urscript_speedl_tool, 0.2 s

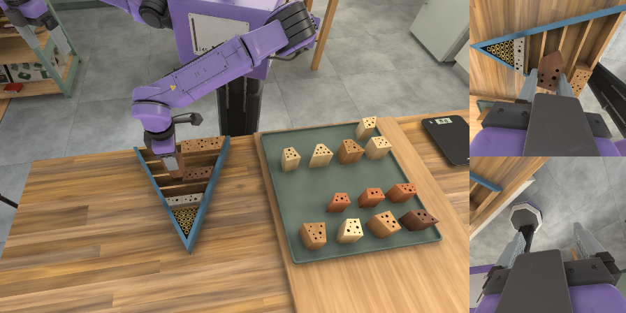R -523 436 673, 0 100 0, -96 0 30, 94. L -175 610 404, 1 100 0, -17 0 99, 38. Base. Camera 787, 0 83 56, 100 0 0

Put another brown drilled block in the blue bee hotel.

speedl(in_tool([0.000, 0.002, 0.001, 0.00, 0.00, 0.00]), a=5) # right
rq_move(0) # right
speedl(in_tool([0.020, 0.010, 0.042, 0.00, 0.00, 0.00]), a=5) # left
rq_move(179) # left
set_base([0.000, 0.000, 0.00])
